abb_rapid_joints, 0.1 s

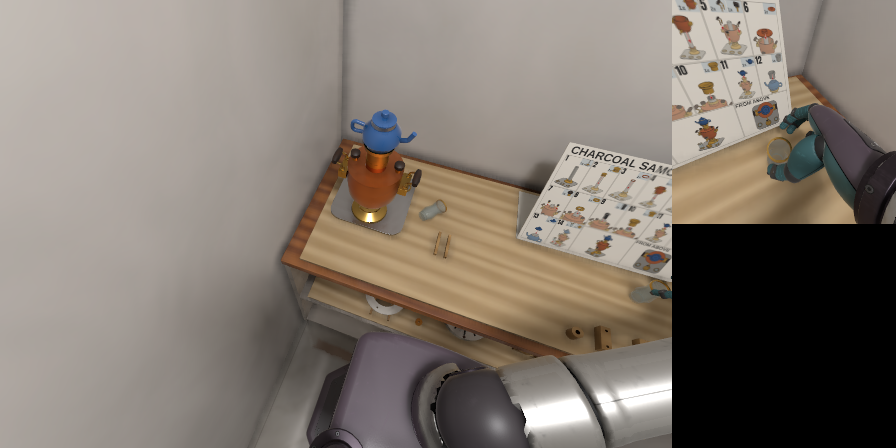R joints 59 71 3 59 64 30 -55, 542 -510 112, 34 33 -88, 69 -72 0, 60, tips 15 9 125, 23 84 126, 6 85 125, -10 40 66, -21 39 59. Torso joints 747. Base. Camera 6 175 857, 48 18 -86, 35 -94 0
MoveAbsJ [58.8,71.1,3.1,59.4,63.8,30.1,-54.6], vmax, fine, tool0;
g_MoveTo 60.3;
Set_thumb [15.0,9.2,124.7];
Set_index [23.3,84.5,125.5];
Set_middle [6.4,84.5,125.1];
Set_ring [-9.6,40.2,65.8];
Set_little [-21.1,38.8,59.2];
Set_torso [746.8];
Set_base [0.0,0.0,0.0];

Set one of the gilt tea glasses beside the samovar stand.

MoveAbsJ [59.3,73.4,4.0,58.1,64.3,29.4,-56.1], vmax, fine, tool0;
Set_thumb [15.0,9.4,124.7];
Set_index [23.2,84.3,125.5];
Set_middle [6.4,84.7,125.2];
Set_ring [-9.7,40.2,65.9];
Set_little [-20.8,39.0,58.6];
Set_base [0.0,-0.1,0.0];
